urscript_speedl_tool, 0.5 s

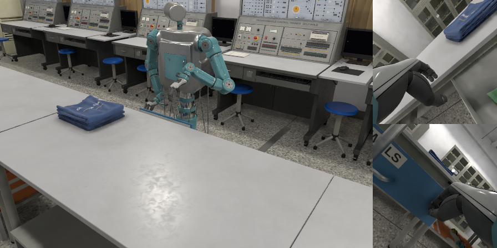R -324 998 2315, -37 79 -50, -47 -62 -63, 0, tips 15 41 123, 21 51 125, 4 49 125. L -83 711 1898, -12 98 -17, 57 21 79, 52, tips 15 -13 124, 21 -80 125, 4 -80 125. Base. Camera 1598, 0 42 91, 100 0 0

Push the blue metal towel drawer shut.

speedl(in_tool([0.000, 0.048, 0.037, 0.00, 0.00, 0.00]), a=5) # right
rq_move(255) # right
set_thumb([0.000, 0.000, 0.000]) # right
set_index([0.000, 0.000, 0.000]) # right
set_middle([0.000, 0.000, 0.000]) # right
speedl(in_tool([0.000, 0.000, 0.000, 0.00, 0.00, 0.00]), a=5) # left
rq_move(116) # left
set_thumb([0.000, 0.000, 0.000]) # left
set_index([0.000, 0.000, 0.000]) # left
set_middle([0.000, 0.000, 0.000]) # left
set_base([0.000, 0.000, 0.000])
